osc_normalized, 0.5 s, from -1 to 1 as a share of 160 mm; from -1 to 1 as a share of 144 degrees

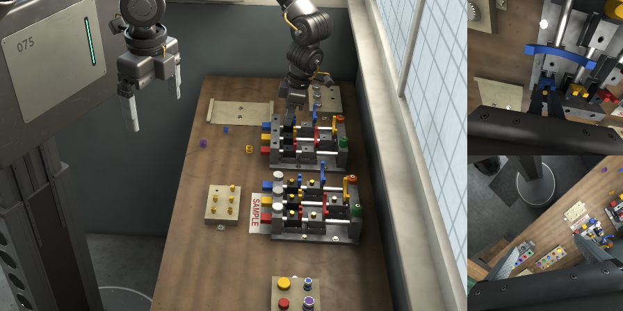R 312 42 406, 0 0 -100, 0 100 0, 110. L 327 573 67, -13 -7 -99, 47 -88 0, 10. Base. Camera 875 -577 964, -42 65 -63, 84 54 0

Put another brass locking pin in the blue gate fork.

[0.000, 0.000, 0.000, 0.000, 0.000, 0.000, -1.00, 0.001, -0.011, 0.042, 0.000, 0.000, 0.004, 0.57, 0.000, 0.000, 0.000]
